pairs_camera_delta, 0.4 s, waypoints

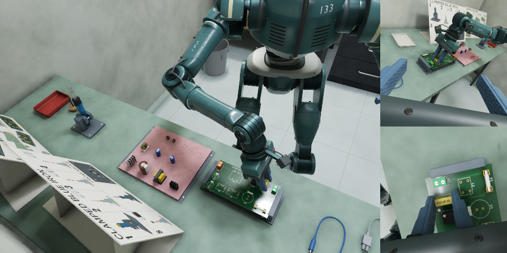R 216 161 797, 34 75 57, -53 65 -54, 25. L 498 -22 671, -93 34 12, -21 -78 59, 110. Base. Camera 1562, -8 -67 -74

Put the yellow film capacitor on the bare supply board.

R: position x=+0 y=+4 z=+4 grip=-25 | base forward=+0 left=+0 turn_left=+0.0
